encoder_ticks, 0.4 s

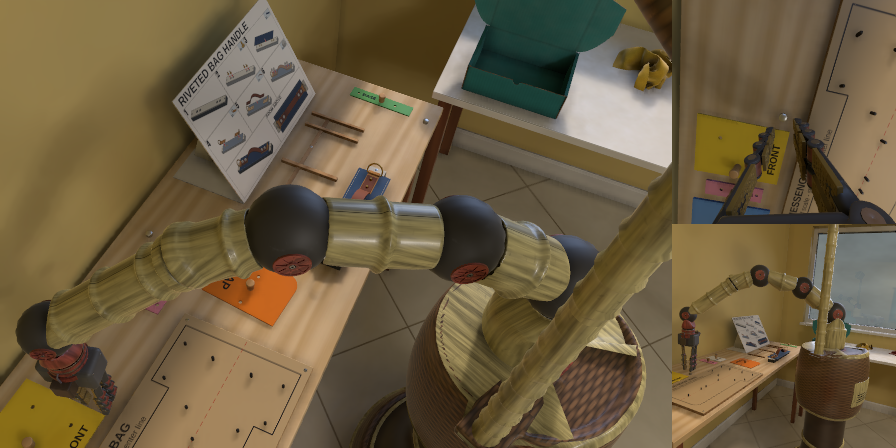R joints -52 57 12 59 0 52 -76, 505 607 53, 0 0 -100, -79 -62 0, 30. Torso joints 266. Base. Camera -32 624 1172, 38 -45 -81, -69 -72 7
1458,2699,2183,2718,2049,2637,1179,30,266,0,0,2048

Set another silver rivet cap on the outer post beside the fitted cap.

1455,2716,2149,2738,2048,2629,1180,30,266,0,0,2048
